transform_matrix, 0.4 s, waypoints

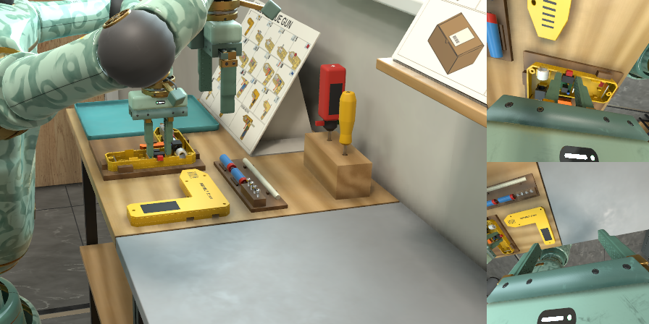R 441 -263 261, 0 1 -100, 0 -100 -1, 110. L 423 82 48, 0 0 -100, -100 1 0, 25. Base. Camera 95 -1418 616, 30 88 -36, 95 -32 2
right matrix: 1.000 0.001 0.001 0.441 0.001 -1.000 0.007 -0.263 0.001 -0.007 -1.000 0.261; gripper: 0.110
left matrix: -0.011 -1.000 -0.001 0.423 -1.000 0.011 0.005 0.082 -0.005 0.001 -1.000 0.048; gripper: 0.025
base: 0.000 0.000 0.000

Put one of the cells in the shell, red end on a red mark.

right matrix: 1.000 0.001 0.001 0.441 0.001 -1.000 0.007 -0.262 0.001 -0.007 -1.000 0.261
left matrix: -0.011 -1.000 0.000 0.423 -1.000 0.011 0.005 0.092 -0.005 0.000 -1.000 0.091
